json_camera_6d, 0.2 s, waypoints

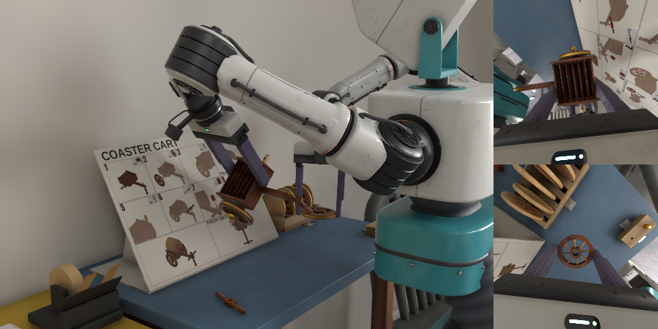R 174 112 1476, -3 98 18, 99 6 -15, 83. L 2 23 1313, 44 72 54, -66 -15 74, 88. Camera 492, -1 -98 -21
{"right": {"position": [0.174, 0.112, 1.476], "rotation": [0.157, -0.172, 0.973, 0.987, 0.057, -0.149], "gripper": 0.083}, "left": {"position": [0.002, 0.023, 1.313], "rotation": [-0.611, 0.679, -0.407, -0.658, -0.149, 0.739], "gripper": 0.088}}

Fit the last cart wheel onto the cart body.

{"right": {"position": [0.152, 0.066, 1.451], "rotation": [0.147, -0.060, 0.987, 0.979, 0.153, -0.136], "gripper": 0.070}, "left": {"position": [0.002, 0.023, 1.312], "rotation": [-0.611, 0.679, -0.407, -0.658, -0.149, 0.738], "gripper": 0.074}}
